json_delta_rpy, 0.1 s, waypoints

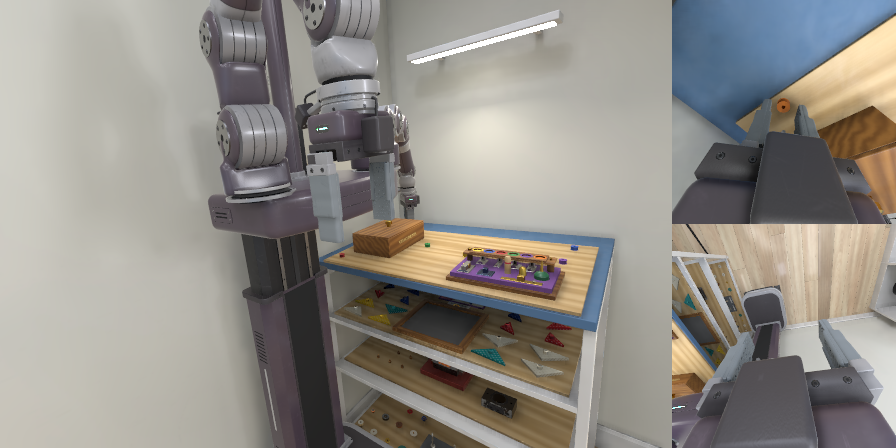R 330 -246 315, 0 0 -100, 0 -100 0, 94. L -129 690 46, 0 0 -100, 69 -73 0, 36. Base. Camera 567 -549 405, -66 72 -23, 75 65 -11

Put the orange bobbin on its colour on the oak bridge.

{"right": {"position": {"x": -0.2, "y": 0.5, "z": 0.2}}, "left": {"position": {"x": 0.1, "y": 0.4, "z": -12.7}, "rotation": {"roll": 0.1, "pitch": -0.1, "yaw": -0.4}}, "base": {"forward": 0.0, "left": -0.2, "turn_left": 0.0}}
